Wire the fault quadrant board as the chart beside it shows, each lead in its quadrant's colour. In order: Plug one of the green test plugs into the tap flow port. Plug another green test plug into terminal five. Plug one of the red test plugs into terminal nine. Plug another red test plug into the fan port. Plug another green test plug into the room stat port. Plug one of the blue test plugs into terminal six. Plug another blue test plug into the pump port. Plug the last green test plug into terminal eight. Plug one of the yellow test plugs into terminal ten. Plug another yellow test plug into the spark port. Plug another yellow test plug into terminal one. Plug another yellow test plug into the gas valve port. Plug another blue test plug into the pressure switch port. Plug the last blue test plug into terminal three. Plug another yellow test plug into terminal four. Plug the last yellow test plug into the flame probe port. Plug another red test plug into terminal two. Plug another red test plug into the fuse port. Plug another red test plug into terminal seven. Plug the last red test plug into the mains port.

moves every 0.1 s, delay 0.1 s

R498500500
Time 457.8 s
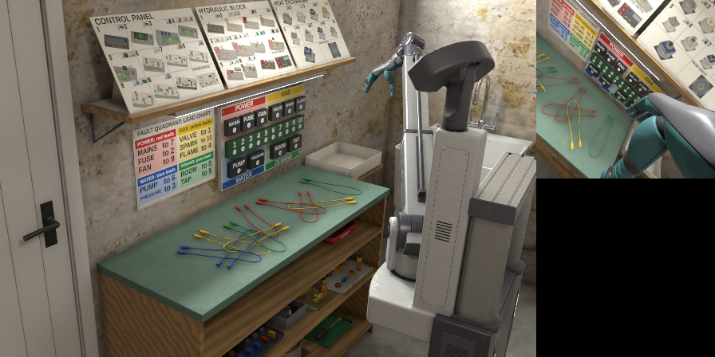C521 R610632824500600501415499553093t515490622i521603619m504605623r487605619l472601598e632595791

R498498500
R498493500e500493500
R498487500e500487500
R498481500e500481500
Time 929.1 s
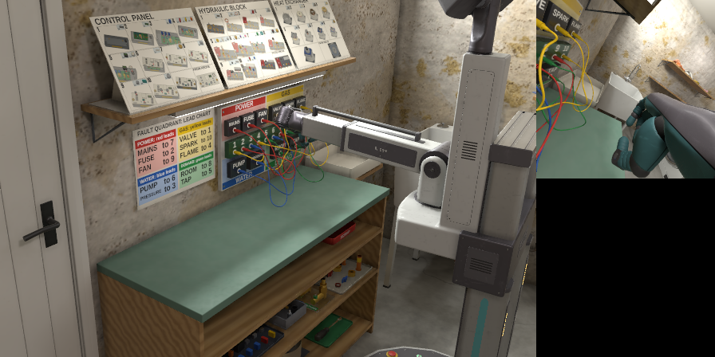C521 R547689827522594526575467558007t517530604i518566605m506536587r491531579l482532570e537652779

R530510523493508497500
R520506515495505498500
R509503507
R502501502
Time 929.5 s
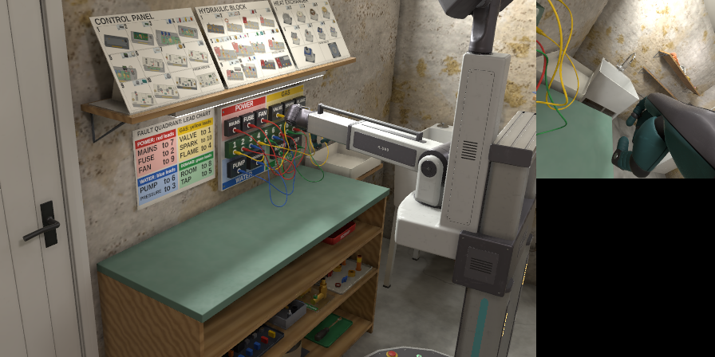C521 R560693836528595512580470552007t517530604i518566605m506536587r491531579l482532570e543654794

hold
hold
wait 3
R499500501
hold
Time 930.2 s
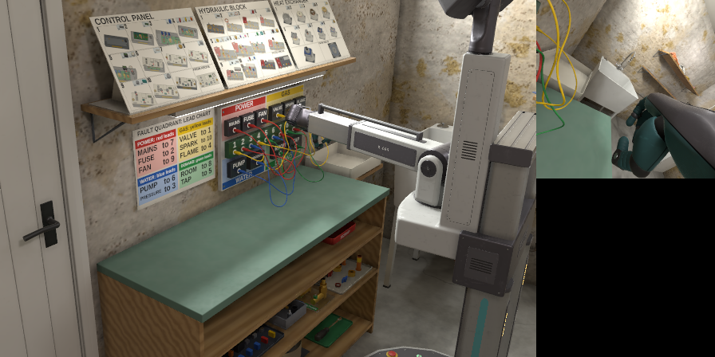C521 R561694836528595512580470551007t517530604i518566605m506536587r491531579l482532570e544654795

hold
hold
hold
hold
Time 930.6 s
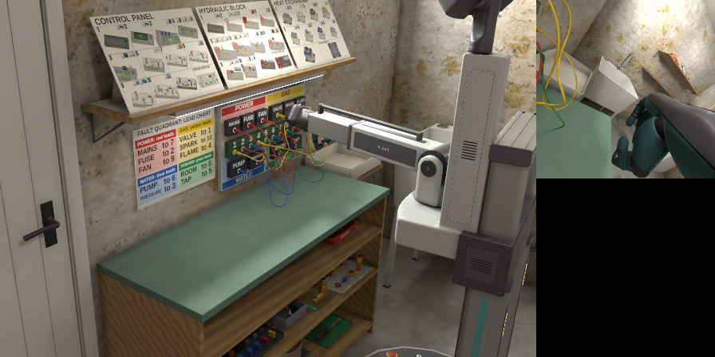C521 R561694836528595512580470551007t517530604i518566605m506536587r491531579l482532570e544654795

hold
hold
hold
hold
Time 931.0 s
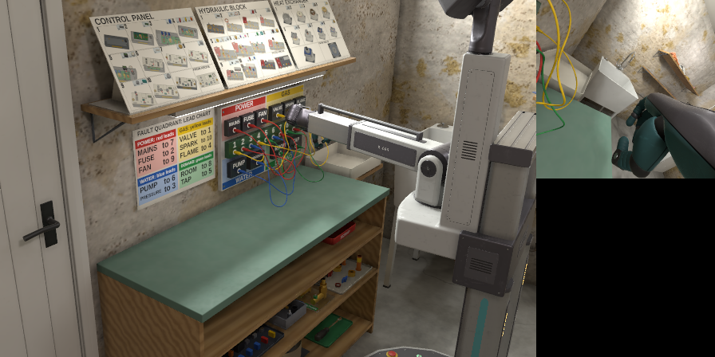C521 R561694836528595512580470551007t517530604i518566605m506536587r491531579l482532570e544654795

done
